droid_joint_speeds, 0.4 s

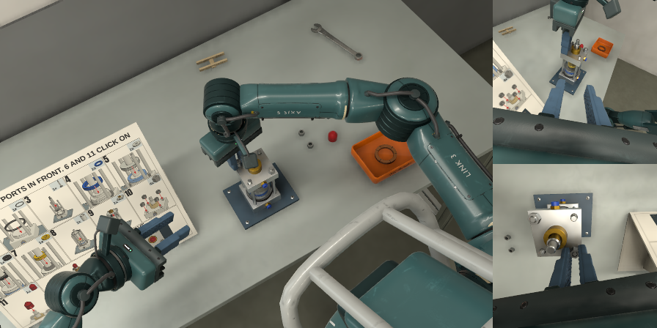R joints 97 6 -87 68 -85 96 -130, 516 14 155, 0 1 -100, -21 98 0, 12. L joints 89 81 -81 122 -49 44 -43, 418 180 228, 31 -83 -47, -94 -35 -1, 30. Torso joints 336. Base. Camera 43 138 1019, 46 -14 -88, -47 -88 -11

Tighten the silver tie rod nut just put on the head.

[0.06, 0.00, -0.11, 0.00, 0.10, -0.07, 2.06, 1.00, 0.00, 0.00, 0.00, 0.00, 0.00, 0.00, 0.00, 0.72, 0.002, 0.000, 0.000, 0.000]
